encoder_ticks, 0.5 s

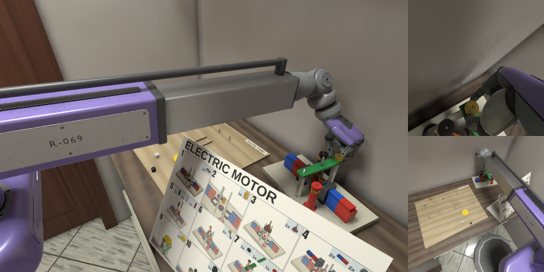R joints 4 86 298 -35 -70 71, 882 -153 134, 0 0 -100, 38 -92 0, 5, tips 12 29 121, 19 64 123, 7 33 70, -7 29 64, -17 31 56. Torso joints 696. Base. Camera 282 -422 584, 41 72 -57, 86 -51 -3
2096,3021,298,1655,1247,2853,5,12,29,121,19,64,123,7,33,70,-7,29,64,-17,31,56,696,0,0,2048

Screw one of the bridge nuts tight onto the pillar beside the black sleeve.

2096,3021,299,1654,1246,2853,17,14,21,122,17,73,123,7,35,79,-8,29,70,-18,31,61,696,0,0,2048
